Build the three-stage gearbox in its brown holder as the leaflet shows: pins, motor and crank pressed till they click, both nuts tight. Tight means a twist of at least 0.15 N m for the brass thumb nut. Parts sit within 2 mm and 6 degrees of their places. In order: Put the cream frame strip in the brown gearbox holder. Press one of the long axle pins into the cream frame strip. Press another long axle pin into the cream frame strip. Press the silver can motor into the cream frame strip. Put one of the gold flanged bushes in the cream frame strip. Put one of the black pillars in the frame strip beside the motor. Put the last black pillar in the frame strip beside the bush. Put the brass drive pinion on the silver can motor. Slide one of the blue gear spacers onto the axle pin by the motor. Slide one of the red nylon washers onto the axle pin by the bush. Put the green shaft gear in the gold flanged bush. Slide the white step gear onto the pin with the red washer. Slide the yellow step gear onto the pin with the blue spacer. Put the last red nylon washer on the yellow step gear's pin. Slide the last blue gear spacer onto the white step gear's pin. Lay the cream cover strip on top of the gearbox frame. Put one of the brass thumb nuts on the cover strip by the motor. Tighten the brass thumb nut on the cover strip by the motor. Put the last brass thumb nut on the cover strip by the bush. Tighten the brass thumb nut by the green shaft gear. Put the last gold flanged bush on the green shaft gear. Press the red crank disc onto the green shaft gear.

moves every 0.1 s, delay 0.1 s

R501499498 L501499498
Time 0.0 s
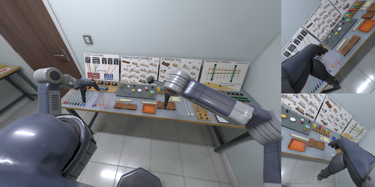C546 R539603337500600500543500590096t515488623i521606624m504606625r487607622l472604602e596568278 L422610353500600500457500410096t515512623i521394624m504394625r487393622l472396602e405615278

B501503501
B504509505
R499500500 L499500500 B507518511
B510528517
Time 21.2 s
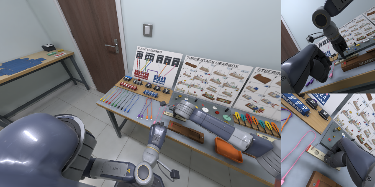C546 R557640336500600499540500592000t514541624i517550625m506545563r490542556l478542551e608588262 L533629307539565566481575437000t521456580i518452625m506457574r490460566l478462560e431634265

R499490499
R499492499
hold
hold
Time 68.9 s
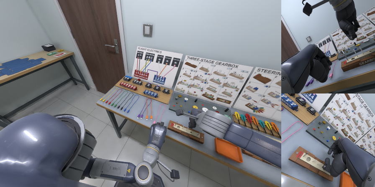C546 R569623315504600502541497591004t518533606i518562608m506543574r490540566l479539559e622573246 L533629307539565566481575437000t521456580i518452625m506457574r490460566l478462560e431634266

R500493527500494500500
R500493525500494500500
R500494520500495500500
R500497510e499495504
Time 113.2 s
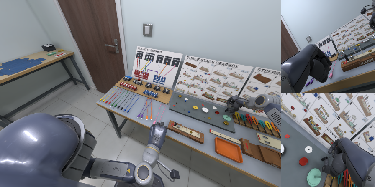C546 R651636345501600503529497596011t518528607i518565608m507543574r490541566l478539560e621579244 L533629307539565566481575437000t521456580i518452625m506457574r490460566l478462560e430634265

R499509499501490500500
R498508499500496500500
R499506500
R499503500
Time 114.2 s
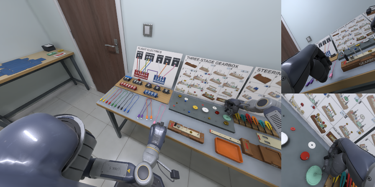C546 R651640345500600503520497598011t518528607i518565608m507543574r490541566l478539560e620582245 L533629307539565566481575437000t521456580i518452625m506457574r490460566l478462560e431634265

Rt500505500
Ri501495500
Ri500495500
Rt500501500i501495500
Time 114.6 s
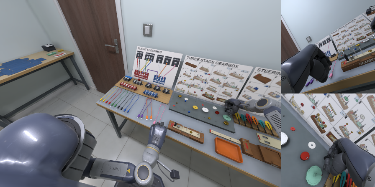C546 R651640345500600503520497598003t518533607i518559608m507543574r490541566l478539560e620582245 L533629307539565566481575437000t521456580i518452625m506457574r490460566l478462560e431634265

Rt500502500i501495500
Rt500500499i500499499r500500499
Rt500503497i500497497m500500497r500500497l501500497
hold
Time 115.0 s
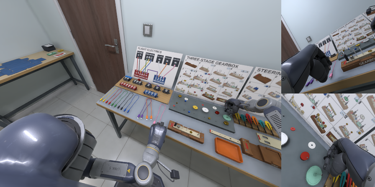C546 R651640345500600503520497598002t518533607i519557608m507543574r490541566l478539560e620582245 L533629307539565566481575437000t521456580i518452625m506457574r490460566l478462560e431634265

Rt501505498i501496498m500500497r500500497
Rm500500497r500500497l501500497
Rm500500497
Rt500503499m500500497r500500497
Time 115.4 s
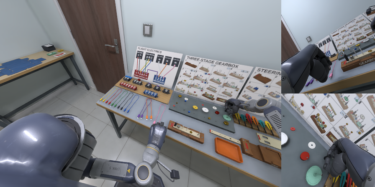C546 R651640345500600503520497598001t518534606i519556608m507544570r490540562l479539556e620582245 L533629307539565566481575437000t521456580i518452625m506457574r490460566l478462560e431634265

Rm500500497r500500497l500501498
hold
R499495500m500500497r500501498l500501498
R499490499
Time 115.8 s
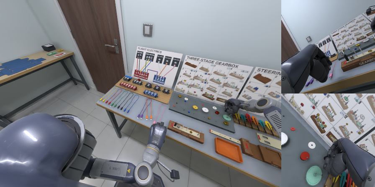C546 R651640345500600503520497598001t518534606i519556608m507544566r490540559l479540553e620582245 L533629307539565566481575437000t521456580i518452625m506457574r490460566l478462560e430634265

R498488499
R499488499m500501499r500501499l500501499
R499487500e502490502
R499484499
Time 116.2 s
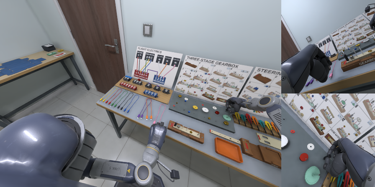C546 R651635345500600504520496598001t518534606i519556608m507544564r490542558l479541552e621579245 L533629307539565566481575437000t521456580i518452625m506457574r490460566l478462560e431634265

R496481498500501500500
R493479496500502500500
R486483491500502500500
R477490486500502500500
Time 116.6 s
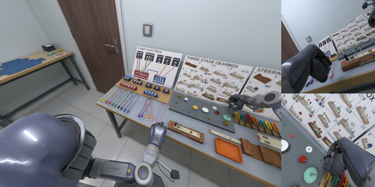C546 R649628344501600504522496597001t518534606i519556608m507545564r490542558l478541552e623575241 L533629307539565566481575437000t521456580i518452625m506457574r490460566l478462560e430634265

R469494480500503500500
R463494477501504500500e508491470
R459494475500504500500e506489473
R457494474500504501500e505489477 Le500501500
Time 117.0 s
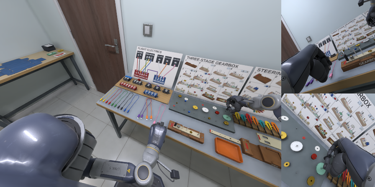C546 R635625336501600505527495596001t518534606i519556608m507545564r490542558l478541552e627572228 L533629307539565566481575437000t521456580i518452625m506457574r490460566l478462560e430634266

R457495474500504501500
R457496474500505501500
R457494475500505500500
R457494474500504500500e501494489
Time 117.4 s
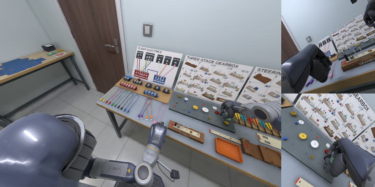C546 R617623324501600505534495594001t518534606i519556608m507545564r490542558l478541552e628569220 L533629307539565566481575437000t521456580i518452625m506457574r490460566l478462560e431634266

R457494474500504501500e500494494
R458495474500504501500
R458496475500504500500
R459497475500504500500
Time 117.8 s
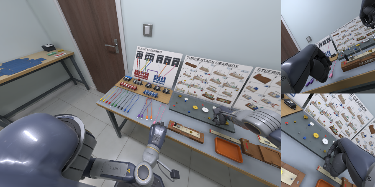C546 R599621313501600506539494592001t518534606i519556608m507545564r490542558l478541552e628568218 L533629307539565566481575437000t521456580i518452625m506457574r490460566l478462560e431634266

R462498477500504501500e499499510
R468500481499503501500
R478504487499502500500
R486507492
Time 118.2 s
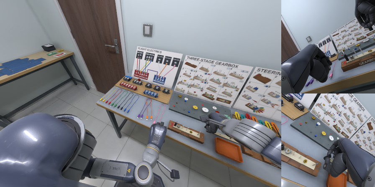C546 R584620304501600506544494589001t518534606i519556608m507545564r490542558l478541552e628569221 L533629307539565566481575437000t521456580i518452625m506457574r490460566l478462560e431634266

R492505496
hold
hold
hold
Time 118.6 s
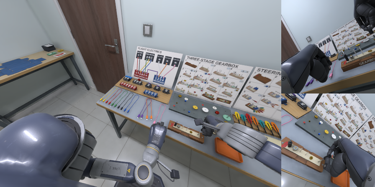C546 R582622303501600506545494589001t518534606i519556608m507545564r490542558l478541552e628570222 L533629307539565566481575437000t521456580i518452625m506457574r490460566l478462560e431634266

R500502499500500499500
R500505499500500498500
R500505499
R499503500
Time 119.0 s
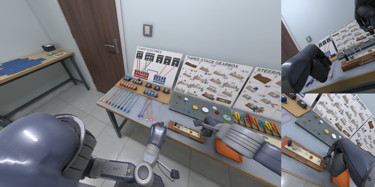C546 R582624303503600506545494589001t518534606i519556608m507545564r490542558l478541552e628571223 L533629307539565566481575437000t521456580i518452625m506457574r490460566l478462560e431634266

R499502500
R499501499
hold
hold
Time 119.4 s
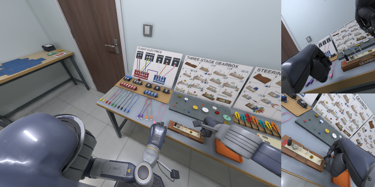C546 R582625303503600506545494589001t518534606i519556608m507545564r490542558l478541552e628571223 L533629307539565566481575437000t521456580i518452625m506457574r490460566l478462560e431634266

hold
R499505500
R499510500
R499513499
R500513499
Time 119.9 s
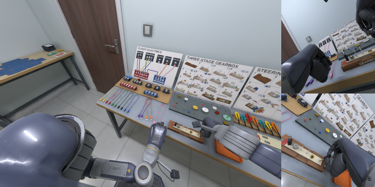C546 R582628303503600506544494589001t518534606i519556608m507545564r490542558l478541552e627574223 L533629307539565566481575437000t521456580i518452625m506457574r490460566l478462560e431634266

R499514500e499506501
R499514500e499505501
R499513499
R499511499
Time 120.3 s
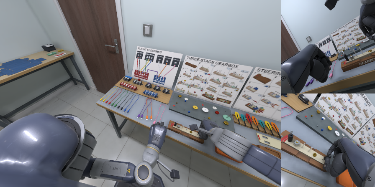C546 R582634303503600506545494589001t518534606i519556608m507545564r490542558l478541552e627577223 L533629307539565566481575437000t521456580i518452625m506457574r490460566l478462560e431634266

R499508500
R499504500
R499501500
R499500499
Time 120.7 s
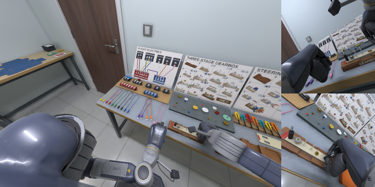C546 R582637303503600506545494589001t518534606i519556608m507545564r490542558l478541552e627579223 L533629307539565566481575437000t521456580i518452625m506457574r490460566l478462560e431634266

hold
hold
hold
Rt501503499
R500500499
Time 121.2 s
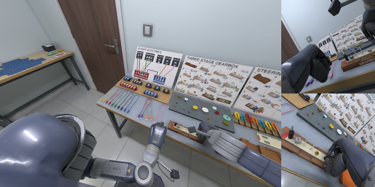C546 R582638303503600506545494589001t518534606i519556608m507545564r490542558l478541552e627579222 L533629307539565566481575437000t521456580i518452625m506457574r490460566l478462560e431634266

hold
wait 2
Rt500502499i500498499
Rt499500500i500499500
Rt500498500i500502500
